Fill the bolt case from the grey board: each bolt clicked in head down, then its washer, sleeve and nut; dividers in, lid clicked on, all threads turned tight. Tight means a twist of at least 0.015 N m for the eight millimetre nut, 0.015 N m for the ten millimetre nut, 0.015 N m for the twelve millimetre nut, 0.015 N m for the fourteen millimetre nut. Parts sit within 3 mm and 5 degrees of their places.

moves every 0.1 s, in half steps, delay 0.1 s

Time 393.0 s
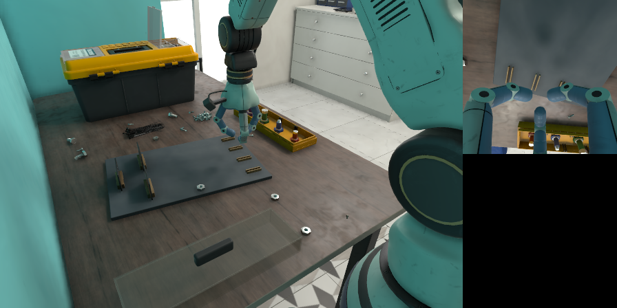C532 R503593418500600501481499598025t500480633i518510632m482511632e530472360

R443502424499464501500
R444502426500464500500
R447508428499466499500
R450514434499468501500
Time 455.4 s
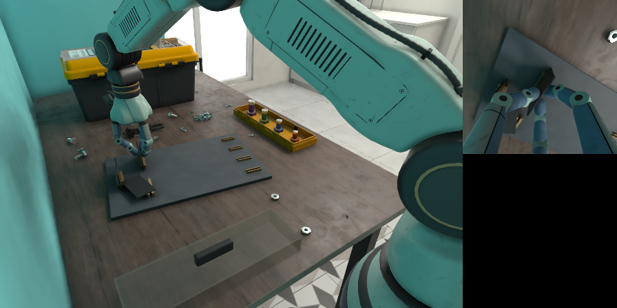C532 R440599416500600500593500537009t500492645i513508647m488508647e500499366

Rt500508497i497496499m502496499
Rt500509497i496494499m502494499
Rt500510496i496492498m503492498
Rt500511494i496491496m503491497
R500500500t500514492i498491497
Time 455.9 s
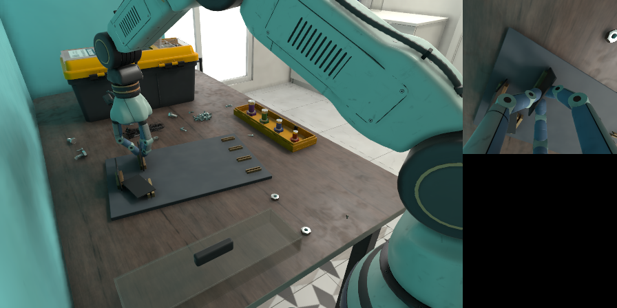C532 R440599416500600500593500537007t500494646i512508648m488508648e500499366

R500490500
R500474500500498500500
R500452500500494500500
R504438504500488500500
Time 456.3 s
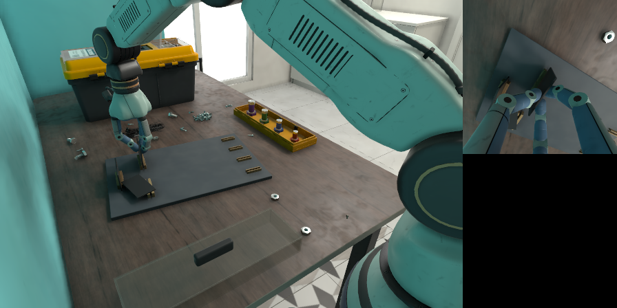C532 R440595416500600500592500538007t500495646i512508648m488508648e501498365

R521440518501478499500
R538452535501468499500
R553468546501464499500
R558484549501464499500
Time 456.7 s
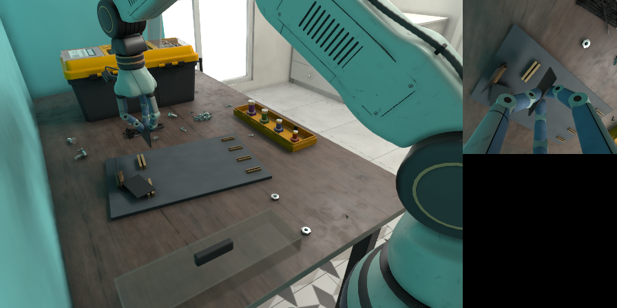C532 R447582423500600501582499557007t500495646i512508648m488508648e507492366

R563494553503464500500
R563498553503464500500
R563500553501464499500
R563500553501464499500
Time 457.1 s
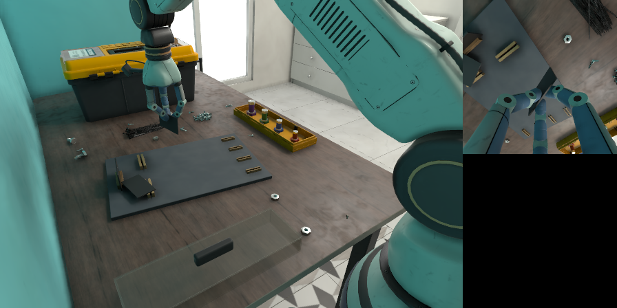C532 R459582433500600503566498575007t500495646i512508648m488508648e511489368

R561500552503464497500
R563500553503464497500
R563500553501464499500
R561500552503464500500
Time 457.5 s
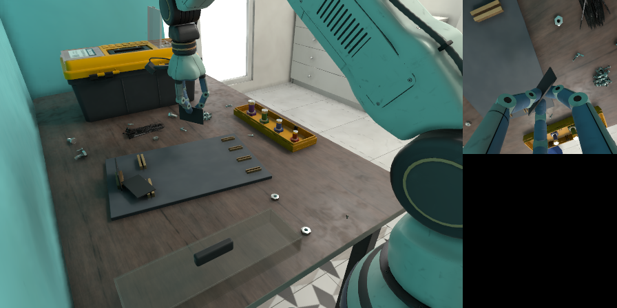C532 R474582445500600504540496592007t500495646i512508648m488508648e518489374

R563500553503464500500
R561500552501464499500
R560500553503464497500
R561500552504464499500
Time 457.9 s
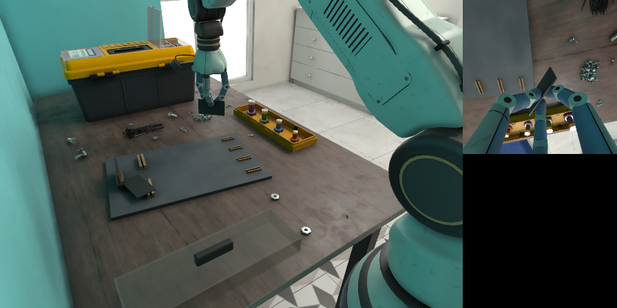C532 R486582456499600505517495598007t500495646i512508648m488508648e523489378

R563500553503464500500
R563500553501464499500
R561502552501464499500
R561502552501464499500
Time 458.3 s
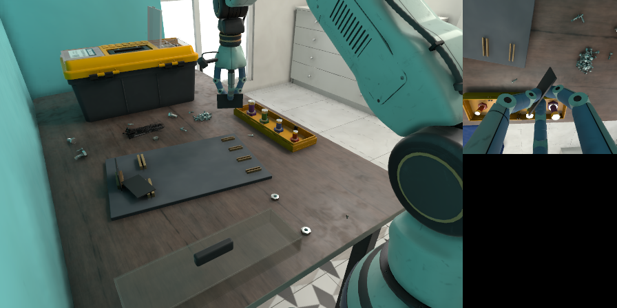C532 R502582468498600507486493599007t500495646i512508648m488508648e530493386

R561502555504464499500
R561504555504464499500
R560512550501464499500
R556522546501466499500
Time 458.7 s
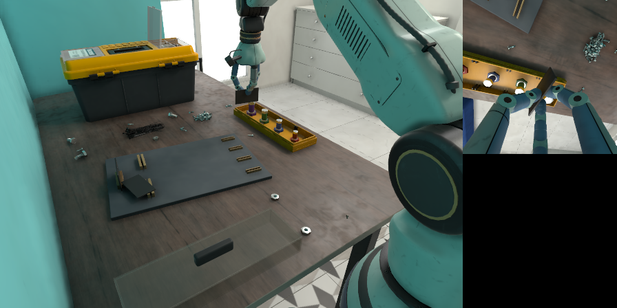C532 R514582479497600508463491593007t500495646i512508648m488508648e534497391

R540534534503474500500
R523540520503482500500
R510536510
R503526503
